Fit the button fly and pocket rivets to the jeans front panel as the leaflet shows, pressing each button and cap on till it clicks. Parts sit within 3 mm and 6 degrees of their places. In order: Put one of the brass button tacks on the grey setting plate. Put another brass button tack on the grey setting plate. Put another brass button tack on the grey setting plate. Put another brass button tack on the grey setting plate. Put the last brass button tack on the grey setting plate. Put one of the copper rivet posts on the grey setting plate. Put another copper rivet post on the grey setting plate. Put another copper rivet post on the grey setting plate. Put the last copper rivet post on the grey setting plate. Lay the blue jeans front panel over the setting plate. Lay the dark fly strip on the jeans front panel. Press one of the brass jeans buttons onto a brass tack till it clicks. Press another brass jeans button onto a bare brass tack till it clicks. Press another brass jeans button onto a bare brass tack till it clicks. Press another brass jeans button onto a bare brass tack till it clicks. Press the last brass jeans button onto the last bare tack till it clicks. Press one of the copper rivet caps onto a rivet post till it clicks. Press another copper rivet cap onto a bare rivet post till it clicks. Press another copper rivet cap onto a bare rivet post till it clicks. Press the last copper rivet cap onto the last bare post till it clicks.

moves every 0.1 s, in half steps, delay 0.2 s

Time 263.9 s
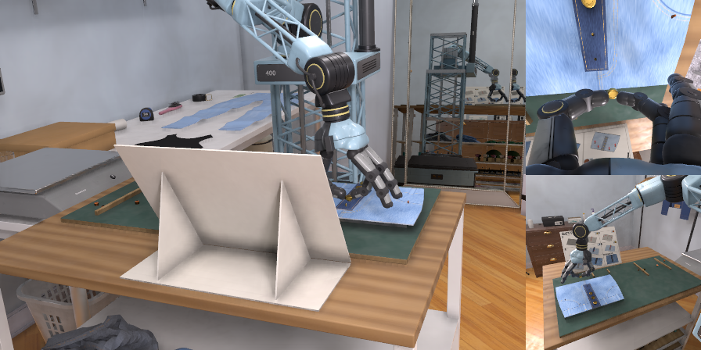C517 R542610567512599493586486451011t500481658i530598675m500515661r470595676e472485656

R506520551502502499500
R504522525
R500516509
R499510503
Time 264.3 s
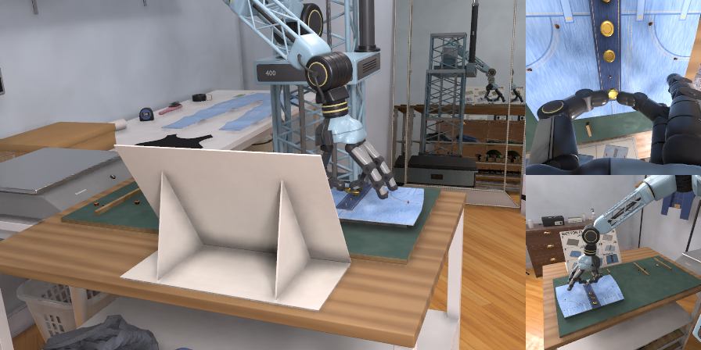C517 R543613582512599492585486449011t500481658i530597676m500515661r470595676e470480659

R500504500
hold
hold
hold
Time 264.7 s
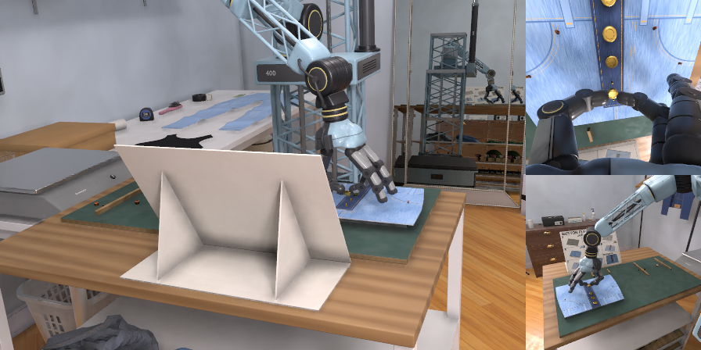C517 R543615582512599493585486449011t500481658i530597676m500515661r470595676e470481658

hold
R501500502
R503502505
R505502509
R506502511
R506504511
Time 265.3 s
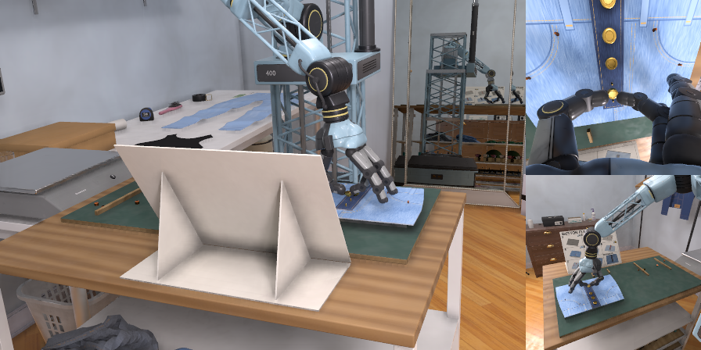C517 R544616583512599493585486449011t500481658i530597676m500515661r470595676e470481658

R504504507
R502506504
R501506502
R500506500
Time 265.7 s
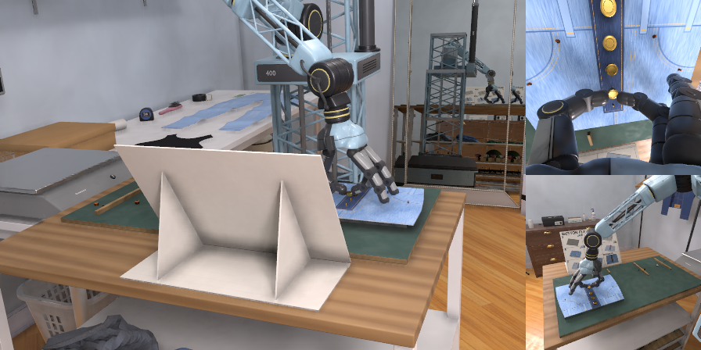C517 R545616585512599493585486449011t500481658i530597676m500515661r470595676e471481658

R502504499
R500504500
R500504500
R500506500
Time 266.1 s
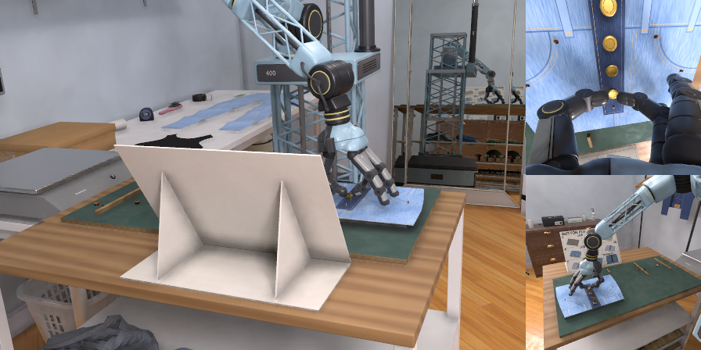C517 R545618585512599493585486449011t500481658i530597676m500515661r470595676e471481658

R500500500
hold
hold
hold
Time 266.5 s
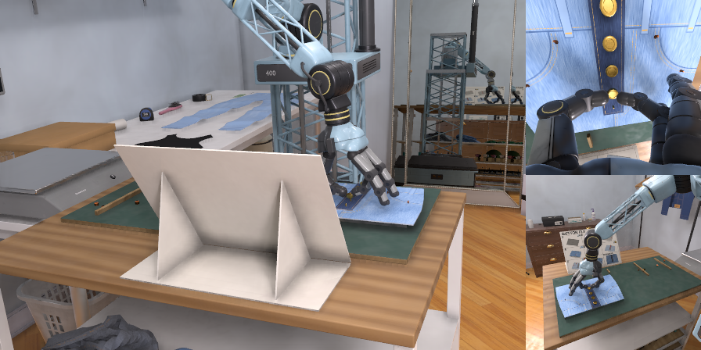C517 R545618585512599493585486449011t500481658i530597676m500515660r470595676e471481658

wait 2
R500494500
R500490500
R497488495
R494490492
